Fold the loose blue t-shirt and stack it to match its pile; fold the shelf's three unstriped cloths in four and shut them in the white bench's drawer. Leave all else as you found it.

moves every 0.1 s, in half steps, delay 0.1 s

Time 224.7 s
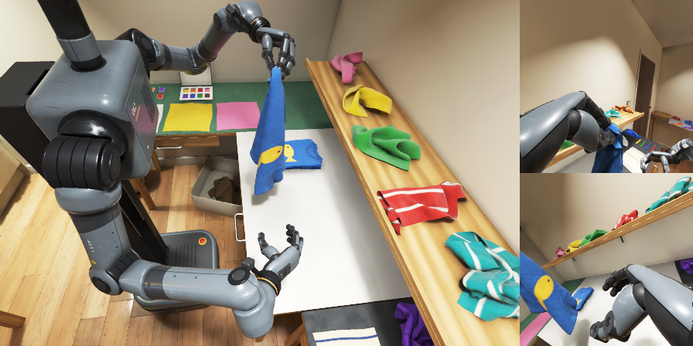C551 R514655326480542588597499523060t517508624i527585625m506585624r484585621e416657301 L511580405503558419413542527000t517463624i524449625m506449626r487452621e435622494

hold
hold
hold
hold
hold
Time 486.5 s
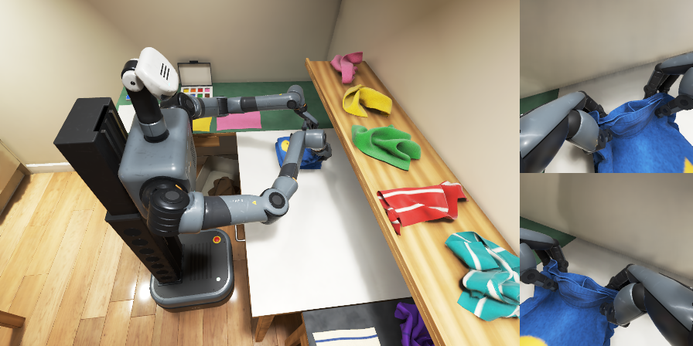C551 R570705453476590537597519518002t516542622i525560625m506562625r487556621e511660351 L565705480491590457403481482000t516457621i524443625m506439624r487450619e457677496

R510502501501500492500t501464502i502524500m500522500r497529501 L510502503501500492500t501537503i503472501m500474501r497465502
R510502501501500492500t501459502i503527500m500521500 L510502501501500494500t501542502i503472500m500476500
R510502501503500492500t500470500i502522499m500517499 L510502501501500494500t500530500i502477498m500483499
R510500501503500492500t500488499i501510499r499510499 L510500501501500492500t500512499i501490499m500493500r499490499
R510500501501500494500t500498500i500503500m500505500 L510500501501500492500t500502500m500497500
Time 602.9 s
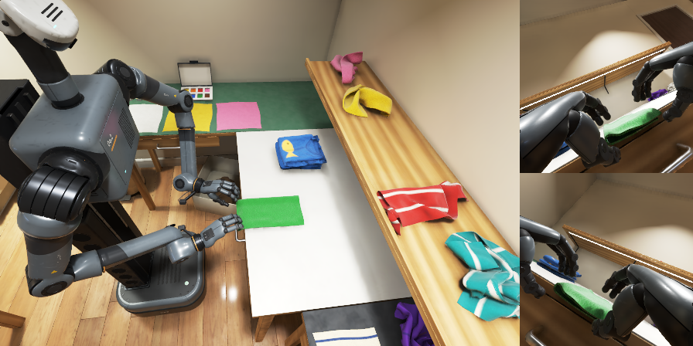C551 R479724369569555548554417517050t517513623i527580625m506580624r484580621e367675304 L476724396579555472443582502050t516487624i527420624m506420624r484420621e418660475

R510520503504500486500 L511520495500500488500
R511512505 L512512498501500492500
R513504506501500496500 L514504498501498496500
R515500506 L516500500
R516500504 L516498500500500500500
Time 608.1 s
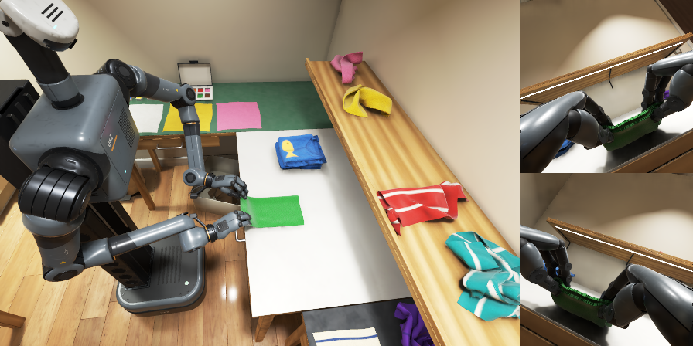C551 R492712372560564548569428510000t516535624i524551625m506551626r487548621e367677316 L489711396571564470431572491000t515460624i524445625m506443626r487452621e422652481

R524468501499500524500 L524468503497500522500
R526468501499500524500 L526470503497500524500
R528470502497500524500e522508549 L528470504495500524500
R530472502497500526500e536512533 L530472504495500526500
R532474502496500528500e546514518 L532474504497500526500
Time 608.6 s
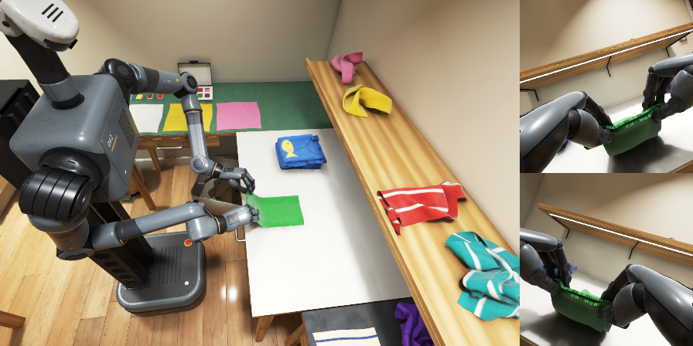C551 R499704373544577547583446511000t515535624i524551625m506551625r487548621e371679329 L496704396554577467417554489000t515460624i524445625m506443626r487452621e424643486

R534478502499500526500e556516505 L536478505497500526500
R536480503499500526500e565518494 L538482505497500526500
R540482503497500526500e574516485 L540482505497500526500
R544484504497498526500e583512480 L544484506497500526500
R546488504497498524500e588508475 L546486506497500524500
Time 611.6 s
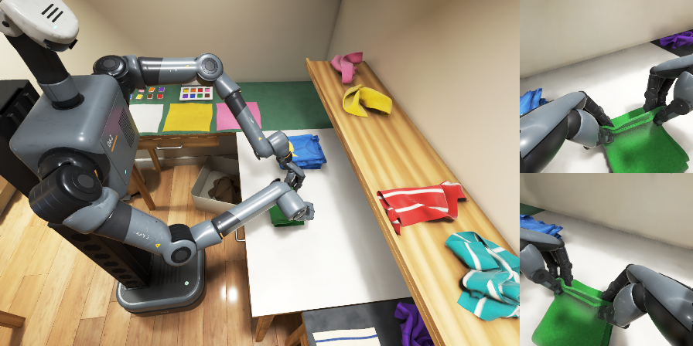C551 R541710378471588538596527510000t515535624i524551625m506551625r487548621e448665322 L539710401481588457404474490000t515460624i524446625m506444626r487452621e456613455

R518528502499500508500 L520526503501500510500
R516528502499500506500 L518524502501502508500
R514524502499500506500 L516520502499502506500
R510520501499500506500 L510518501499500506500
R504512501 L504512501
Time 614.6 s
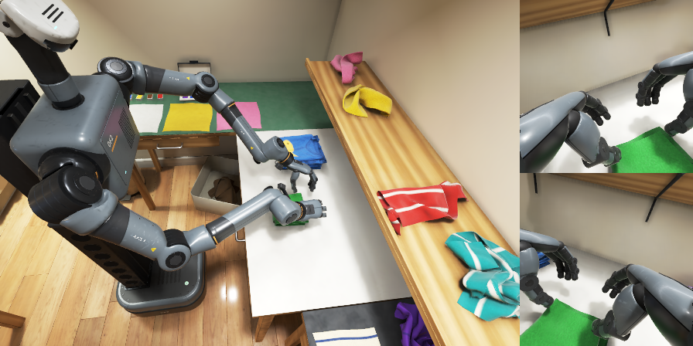C551 R552705378509591542599486510050t517513624i527580625m506580624r484580621e441670320 L551706403517591461402514490050t517487624i527420625m506420625r484420621e449631464

hold
hold
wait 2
L498500498
hold
hold
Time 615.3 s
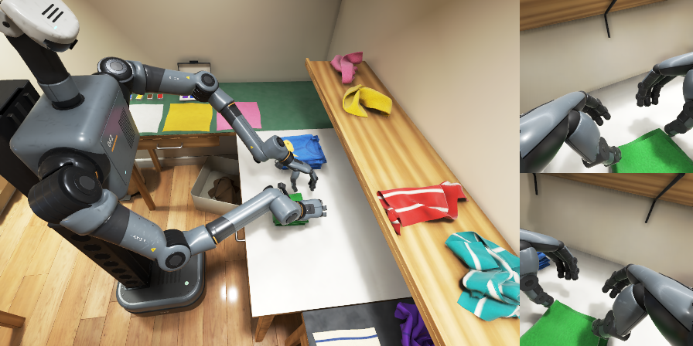C551 R552705378509590542599486510050t517513624i527580625m506580624r484580621e442670320 L551705403517591461402514490050t517487624i527420625m506420625r484420621e448631464

hold
R496500503496500501500 L493488507504502501500
R493498509492500501500 L486474514506504501500
R490498515490500501500 L481464520508504501500
R488498517488500502500 L477464523508504501500
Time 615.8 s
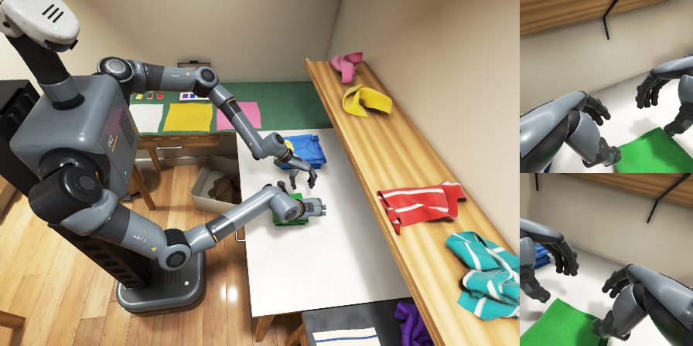C551 R551705380508593537599487510050t517513624i527580625m506580624r484580621e442670321 L548701405516592464401514493050t517487624i527420625m506420625r484420621e448626469

R488498519486498502500 L475458525510506499500
R488500519484498502500 L470458528512508502500
R486500518484500502500e507494505 L466458532512506502500e487436535
R484500518484500502500e510492499 L461458533512506502500
R484500516484500502500e513490496 L459458537512508502500
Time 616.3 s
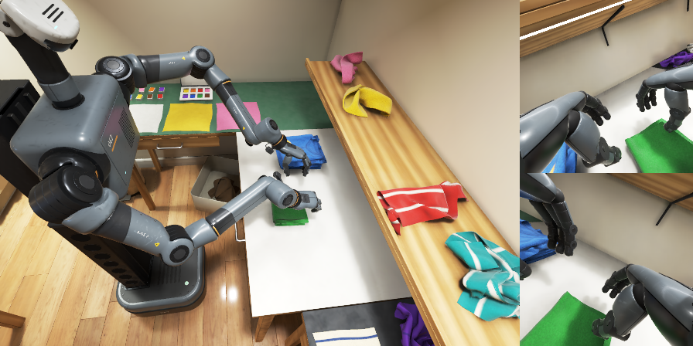C551 R547705384506597523599491513050t517513624i527580625m506580624r484580621e443669323 L540689414514595474401515500050t517487624i527420625m506420625r484420621e444611479

R484502514484500502500e512492502 L455460539514508502500
R484506514486500502500 L451462540514506500500
R484512514487500504500 L448464542512504500500
R484518514489500505500e506494503 L446468542512504500500
R484522512492500503500e509492493 L444470541512504498500
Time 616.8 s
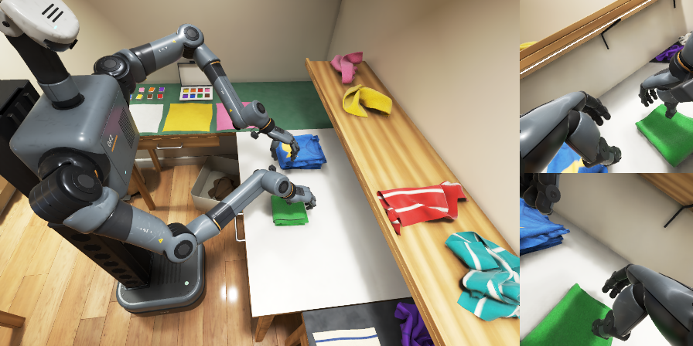C551 R542708388503599510599495513050t517513624i527580625m506580624r484580621e445667324 L526679425514598485401515507050t517487624i527420625m506420625r484420621e433598489

R485528508492500503500e504496497 L444474541512504498500
R485532508494500503500 L445478539512504498500
R487532508494500503500 L447480538510504499500
R487530508494500503500 L449484536510504499500
R489526507494500501500 L455486533508502499500
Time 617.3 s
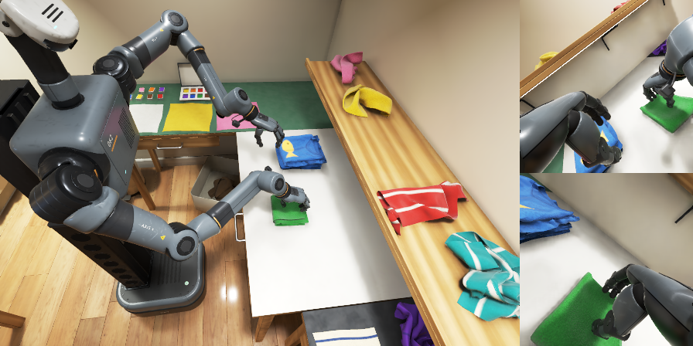C551 R538716390501600503599499513050t517513624i527580625m506580624r484580621e445667326 L511673436517598495402517512050t517487624i527420625m506420625r484420621e418592498

R492524503496500501500e504498499 L462490525506502499500
R494514501498500502500e507496495 L478496513
L494500503
hold
hold
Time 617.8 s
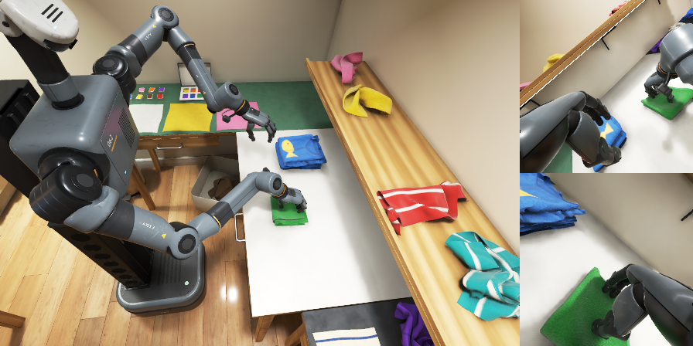C551 R537719390500600500599500513050t517514624i527580625m506580624r484580621e446667326 L506672440517598498402517513050t517487624i527420625m506420625r484420621e412591500

hold
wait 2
R502502500
R502504500m500499501
hold
hold
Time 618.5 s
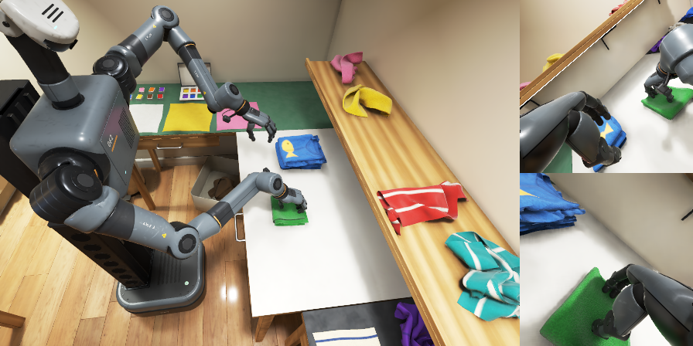C551 R537720390500600500599500513049t517514624i527580625m506580625r484580621e446667326 L506672440517599498402517513050t517487624i527420625m506420625r484420621e412591500

hold
R500502500
R500504500t499500500
Rm500501499
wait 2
R499502492
R496502481
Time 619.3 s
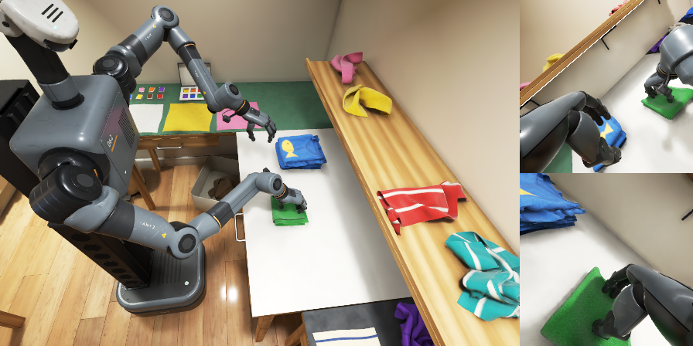C551 R537720390500600500599500513049t517514624i527580625m506580624r484580621e446667325 L506672440517599498402517513050t517487624i527420625m506420625r484420621e412591500

R496504471
R494504465
R495502461t500499500m500500501
R493504461
R491504457
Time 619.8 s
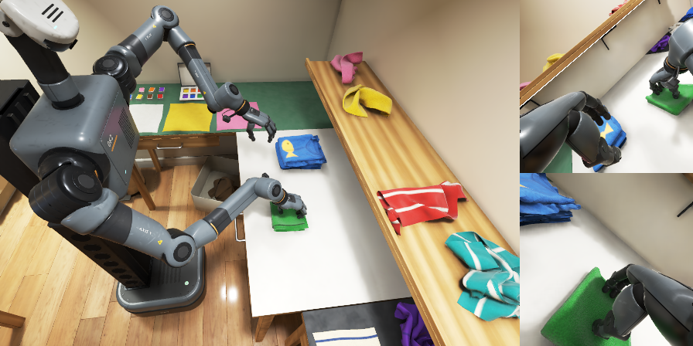C551 R536720382500600500599500513049t517514624i527580625m506580625r484580621e443669318 L506672440517599498402517513050t517487624i527420625m506420625r484420621e412591500

R490504454
R488504450498500500500
R487504448
R487504448
R487504448
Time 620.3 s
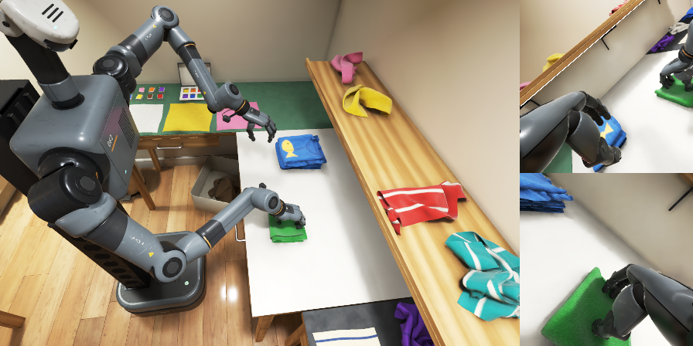C551 R533720369501600500599499514049t517514624i527580625m506580625r484580621e437671309 L506672440517599498402517513050t517487624i527420625m506420625r484420621e412591500

R483504445
R483504443500498502500
R483504443
R481504443
R479504445500500500500
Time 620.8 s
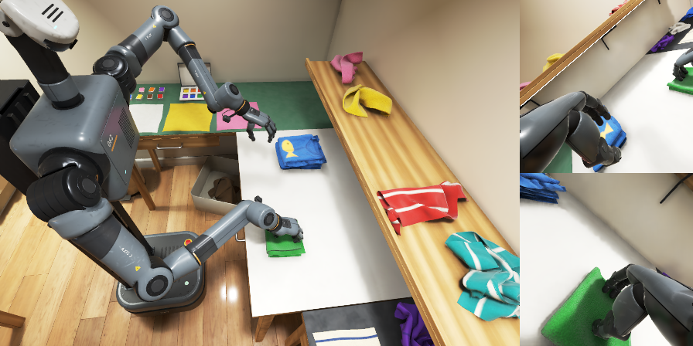C551 R529720355500600500599500515049t517514624i527580625m506580625r484580621e430671298 L506672440517599498402517513050t517487624i527420625m506420625r484420621e412591500

R479504445m500501499
R479504445
R479504447
R479504447
R476504449500498502500i500500501
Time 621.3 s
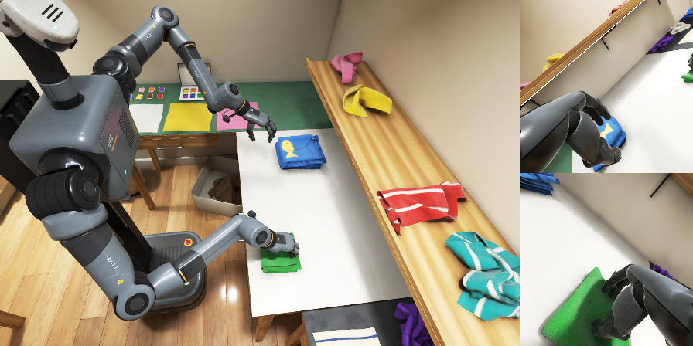C551 R524720341501600500599499515050t517514624i527580625m506581624r484580621e422670288 L506672440517599498402517513050t517487624i527420625m506420625r484420621e412591500

R474504450m500500501
R474506450t500498500
R476504453
R475504457
R475504458i500500499
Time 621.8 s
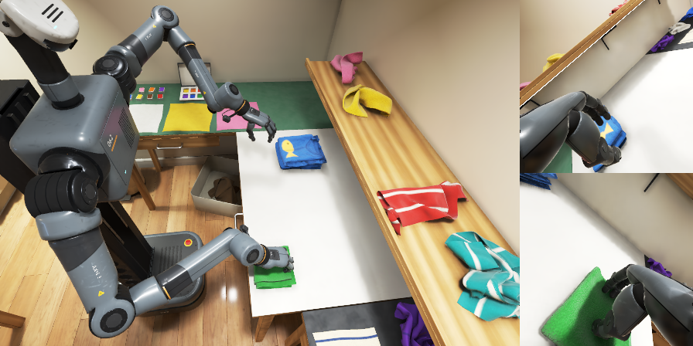C551 R517720328501600500599499516050t517514623i527580626m506580625r484580621e413666279 L506672440517598498402517513050t517487624i527420625m506420625r484420621e412591500

R477504461
R477504463498498500500
R478506465
R480504469500500502500t499498501i500499500
R483504474
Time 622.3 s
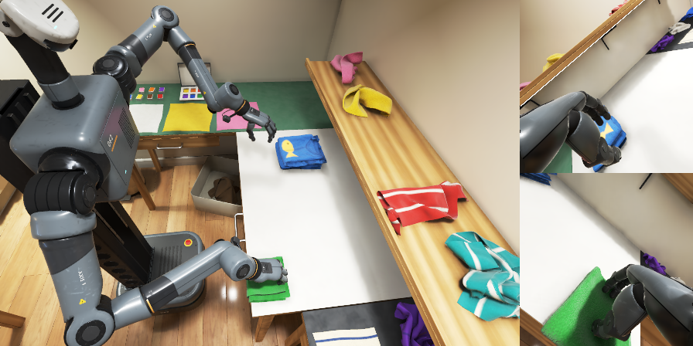C551 R512720318501600500599499516050t517513623i527580625m506580625r484580621e406663273 L506672440517599498402517513050t517487624i527420625m506420625r484420621e412591500

R486506480m500499500
R493504489t499499500
hold
Rt499499499
hold
R498500500t500504499i500495500m500495500r500495500 L499496504t500495500i500505500m500505500r500505500
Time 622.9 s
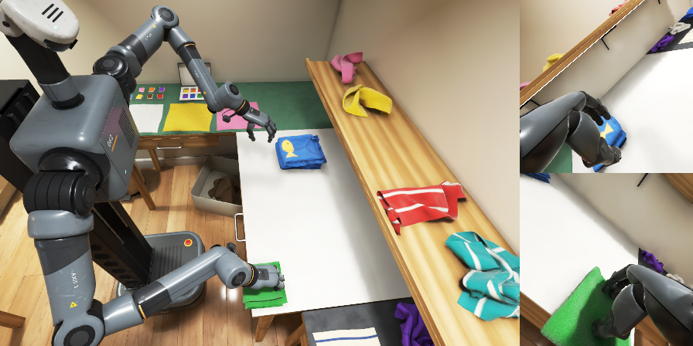C551 R510720315500600500599500516050t517513624i527580625m506580625r484580621e405662272 L506672440517599498402517513050t517487624i527420625m506420625r484420621e412591500

R498494500t500505500 L497490510500502500500
R498488500t500501500i500499500m500499500r500495500 L494484513500504502500t500499500i500501500m500501500
R500482500t501515498i499493499m500497499r500495500 L494482517502506502500t500491499i500505499m500503499
R500478502t502528493i499485497m500492498r500495500 L493482519502506502500t500499500i500501500m500501500
R499474504t503533490i499481496m500490497 L493480519500506502500t500493499i500505499m500503499
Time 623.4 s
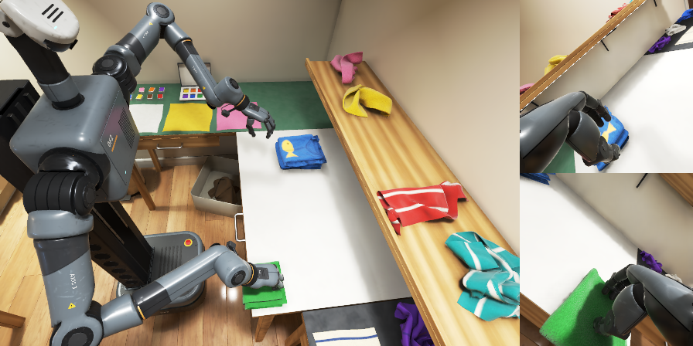C551 R509717315500600500599500516027t517528622i526570624m506574624r485572621e405661271 L504668444516599498403516517037t517479623i526426624m506425624r485425621e407589501

R499472504t500491502i500505501m500502501r500503500 L493478519500506502500t500502500i500499500m500500501
R499474506 L494482517500506500500m500499500
R499486504500498500500
hold
hold
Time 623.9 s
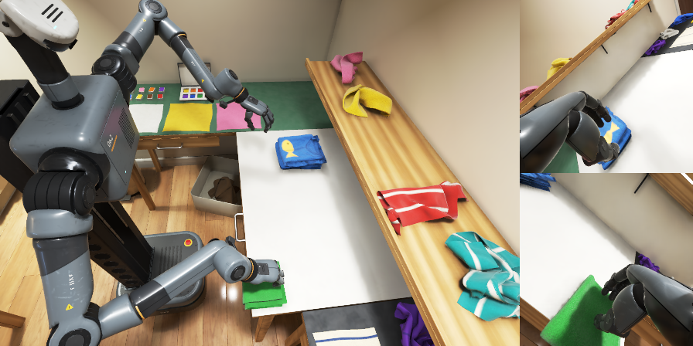C551 R509712316500600500599500517038t517520624i526575625m506575625r485575621e405659270 L503665447515599497403516521039t517481623i526425624m506425624r485425621e403587502

R500500500 L500498500
R500492500e500492500 L500492500e500492500
R498480500e500482500 L500482500e500482500
R500470500e500470500 L500470500e500470500
R500462500e500462500 L498462500e498462500
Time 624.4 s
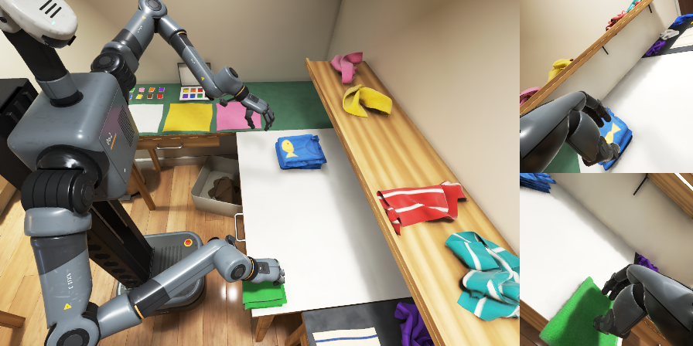C551 R509708316500600500599500517039t517519624i526575625m506575625r485575621e405655270 L503661447515599497403516521039t517481623i526425624m506425624r485425621e403583502

R500452500e500458498 L498452500e496456499
R500452500e500458498 L500452500e496458499
R500456500e500460498 L500454500e498460500
R500462500e500462500 L500462500e500462500
R500462500e500462500 L500462500e500462500
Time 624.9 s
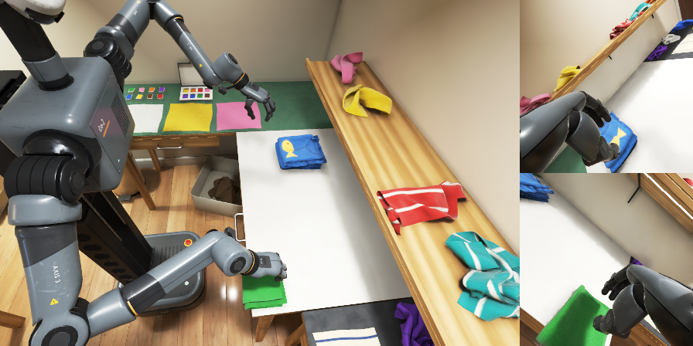C551 R509695316500600500599500517039t517519624i526575625m506575625r485575621e405644269 L503648447515599497403516521039t517481623i526425624m506425624r485425621e402572502

R500464500e500462500 L500464500e500462500
R500464498e500462502 L500464500e500462500
R500462500e498462502 L500462500e500462500
R500458500e500460500 L500458500e500460500
R500458500e500458498 L500458500e498460500
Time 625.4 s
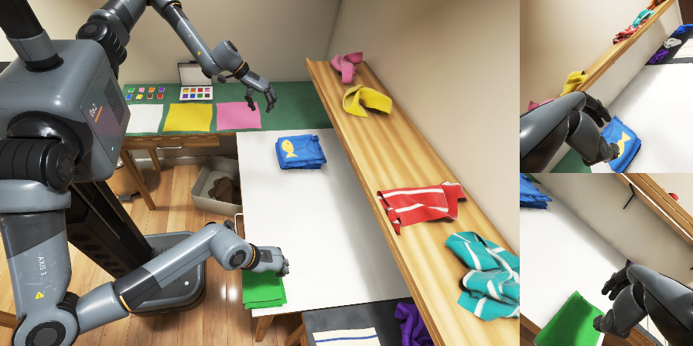C551 R509685316500600500599500517039t517519624i526575625m506575625r485575621e405633269 L503637447515599497403516521039t517481623i526425624m506425624r485425621e402561502

R500462500e500460500 L500462500e500460500
R500460500e500460500 L500460500e500460500
R500460500e500460500 L500460500e500460500
R498462500e500460500 L500460500e500460500
R498462500e498462502 L500462500e500460500
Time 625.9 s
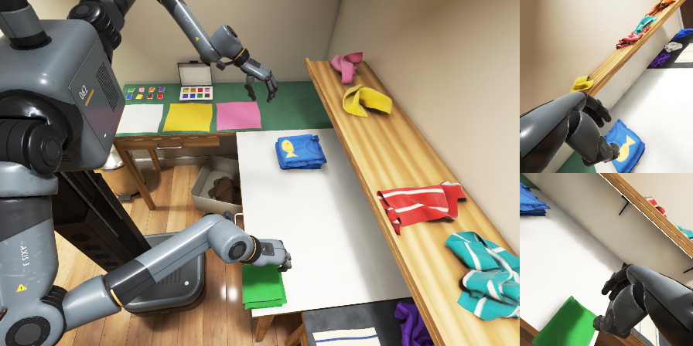C551 R509674316500600500599500517039t517519624i526575625m506575625r485575621e405622269 L503626447515599497403515521040t517481623i526425624m506425624r485425621e402550502

R500462500e500462502 L500462500e500460500
R500462500e500460500 L498462500e500460500
R500468500e500462502 L500468500e502462500
R500478500e499470504 L500478500e504472501
R500490500 L500490500e502486500
